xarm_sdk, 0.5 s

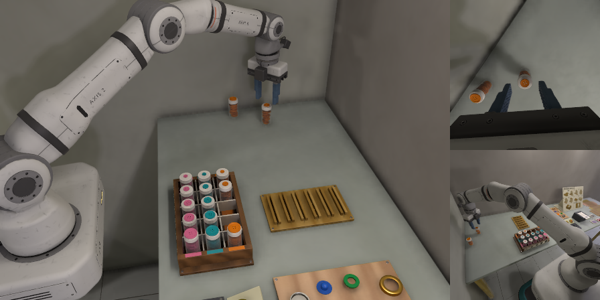R 674 380 86, 1 0 -100, 65 -76 0, 50. Base. Camera 347 -622 704, 14 78 -61, 97 -22 -5
arm.set_servo_cartesian([674.0, 379.8, 85.8, 179.9, -0.4, 40.3])
arm.set_gripper_position(387)
base.move(0.0, 0.0, 0.0)

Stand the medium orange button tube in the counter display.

arm.set_servo_cartesian([674.0, 380.3, 47.8, 179.9, -0.4, 40.3])
arm.set_gripper_position(216)
